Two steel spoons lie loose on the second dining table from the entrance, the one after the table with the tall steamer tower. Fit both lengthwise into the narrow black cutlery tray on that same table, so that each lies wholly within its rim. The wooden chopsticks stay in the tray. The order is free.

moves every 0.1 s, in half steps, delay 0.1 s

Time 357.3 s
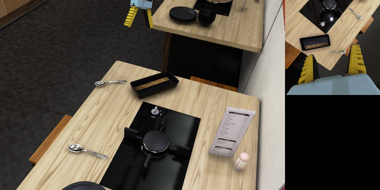C543 R501641510494592461419472448092e525608581

hold
B502500500
B509500500
B518500500
B527501500
B536501500
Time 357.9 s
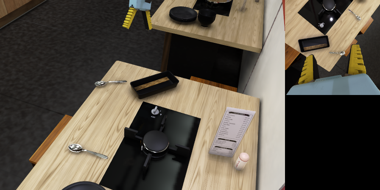C543 R499641505494592461419472448092e523608578

B543501500
B550501500
B555501500
B560501500
B564501500
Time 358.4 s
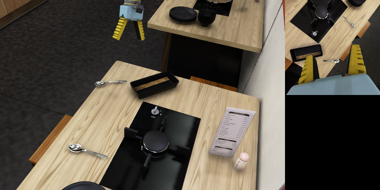C543 R489641477494592461419472448092e512608548

B567502500
B569502500
B569501500
B567501499
B565502499
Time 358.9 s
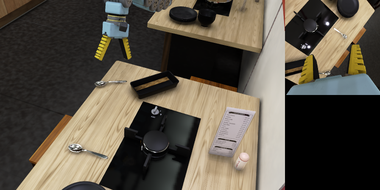C543 R477641445494592461419472448092e502608520

B562502500
B558501500
B553501500
B546501500
B539501500
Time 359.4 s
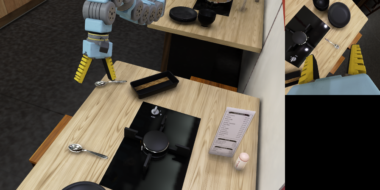C543 R465641412494592461419472448092e489608484

B531501500
B523501500
B512500500
hold
hold
